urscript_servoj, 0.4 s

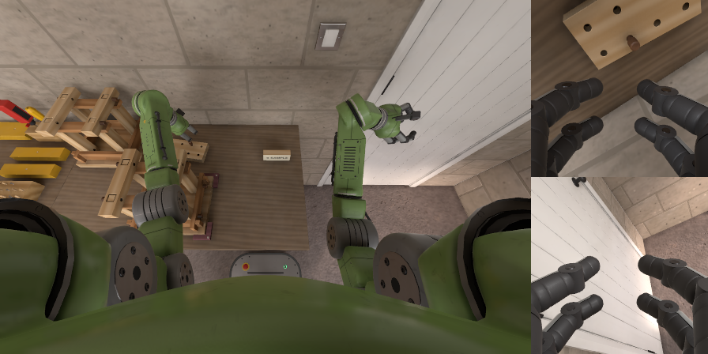R joints 4 -20 70 70 -25 -107 -146, 513 -442 350, 22 -88 -43, -87 3 -50, 30, tips 18 -23 147, 18 23 146, -18 23 147, -18 -23 146. L joints 16 -2 70 37 36 -98 -114, 631 329 187, 40 1 -92, 56 79 25, 27, tips 18 21 147, 18 -21 147, -18 -22 147, -18 22 147. Torso joints 794. Base. Head 0 63. Camera 97 0 820, 45 0 -89, 0 -100 0
servoj([0.0648, -0.3530, 1.2158, 1.2226, -0.4406, -1.8706, -2.5513]) # right
rq_move(194) # right
set_thumb([0.018, -0.023, 0.147]) # right
set_index([0.018, 0.023, 0.146]) # right
set_middle([-0.018, 0.023, 0.147]) # right
set_ring([-0.018, -0.023, 0.146]) # right
servoj([0.2812, -0.0399, 1.2153, 0.6398, 0.6252, -1.7018, -1.9904]) # left
rq_move(201) # left
set_thumb([0.018, 0.021, 0.147]) # left
set_index([0.018, -0.021, 0.147]) # left
set_middle([-0.018, -0.022, 0.147]) # left
set_ring([-0.018, 0.022, 0.147]) # left
set_torso([0.794])
set_base([0.000, 0.000, 0.0000])
set_head([-0.0001, 1.1000])

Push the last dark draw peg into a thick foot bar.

servoj([0.0654, -0.3559, 1.2168, 1.2254, -0.4408, -1.8714, -2.5511]) # right
set_index([0.018, 0.023, 0.147]) # right
set_middle([-0.018, 0.022, 0.146]) # right
set_ring([-0.018, -0.022, 0.146]) # right
servoj([0.4178, 0.4098, 0.7413, 0.3619, 0.8350, -1.4357, -2.1998]) # left
set_ring([-0.018, 0.021, 0.146]) # left
